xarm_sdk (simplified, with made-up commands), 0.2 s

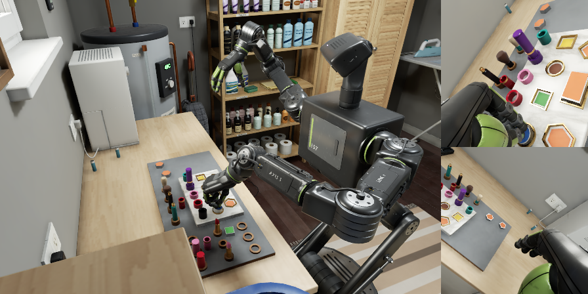R 287 -381 295, 0 -1 -100, 100 0 0, 96, tips 15 -12 123, 21 106 124, 4 106 125, -13 107 122, -28 104 102. L 512 -20 55, 3 -1 -100, -76 65 -3, 0, tips 15 -42 124, 23 -47 125, 5 -48 123, -9 -40 62, -21 -39 57. Camera 786 659 674, -34 -80 -49, -91 41 -3
right.set_servo_cartesian([286.8, -381.1, 294.6, -180.0, 0.4, 90.1])
right.set_gripper_position(850)
right.move_thumb(14.9, -12.0, 123.1)
right.move_index(21.1, 105.6, 124.2)
right.move_middle(4.0, 106.3, 125.3)
right.move_ring(-12.5, 106.7, 121.6)
right.move_little(-28.1, 104.4, 102.2)
left.set_servo_cartesian([512.1, -20.2, 55.1, -178.4, 0.5, -130.3])
left.set_gripper_position(0)
left.move_thumb(14.6, -41.6, 124.1)
left.move_index(23.4, -47.4, 124.6)
left.move_middle(5.3, -47.8, 123.1)
left.move_ring(-9.5, -40.0, 62.5)
left.move_little(-21.0, -39.5, 56.9)

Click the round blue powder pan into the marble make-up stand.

right.set_servo_cartesian([289.3, -381.4, 294.0, -179.8, 0.4, 90.1])
left.set_servo_cartesian([512.6, -17.3, 51.3, -179.7, 0.5, -130.2])
left.move_thumb(15.5, -41.6, 122.1)
left.move_index(24.4, -53.4, 124.6)
left.move_middle(6.3, -54.8, 124.1)
left.move_ring(-9.5, -40.0, 64.5)
left.move_little(-21.0, -39.5, 57.9)
